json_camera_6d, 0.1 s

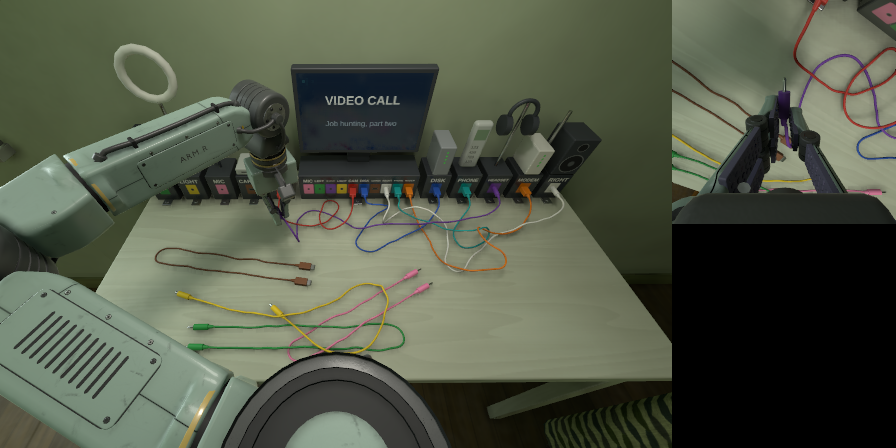R -125 -26 636, -3 62 79, 87 -37 32, 11. Base. Head 0 50. Camera 573, 0 -65 -76
{"arm": {"position": [-0.125, -0.026, 0.636], "rotation": [-0.491, -0.693, 0.528, 0.871, -0.371, 0.323], "gripper": 0.011}, "base": [0.000, 0.000, 0.000], "head": [0.002, 0.868]}

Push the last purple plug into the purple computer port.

{"arm": {"position": [-0.070, -0.034, 0.647], "rotation": [-0.258, -0.765, 0.590, 0.966, -0.196, 0.168], "gripper": 0.008}, "base": [0.000, 0.000, 0.000], "head": [0.002, 0.867]}
